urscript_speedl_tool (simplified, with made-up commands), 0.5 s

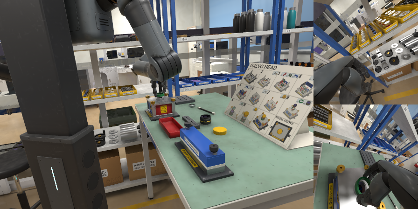R -8 248 1106, 0 100 -1, 51 1 86, 49, tips 17 12 123, 26 77 125, 6 78 125, -14 43 56. L -592 289 1117, 1 100 0, 46 -1 -89, 12, tips 16 -32 123, 25 -61 124, 6 -61 125, -13 -40 67. Base. Camera 377, -2 28 96, 100 8 0

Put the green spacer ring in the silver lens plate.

right: speedl(in_tool([0.002, 0.003, 0.048, -0.01, 0.00, 0.00]), a=5)
right: rq_move(163)
right: set_thumb([0.000, 0.000, 0.000])
right: set_index([0.000, 0.000, 0.000])
right: set_middle([0.000, 0.000, 0.000])
right: set_ring([0.000, 0.000, 0.000])
left: speedl(in_tool([0.000, 0.000, 0.000, 0.00, 0.00, 0.00]), a=5)
left: rq_move(222)
left: set_thumb([0.000, 0.000, 0.000])
left: set_index([0.000, 0.000, 0.000])
left: set_middle([0.000, 0.000, 0.000])
left: set_ring([0.000, 0.000, 0.000])
set_base([0.000, 0.000, 0.000])
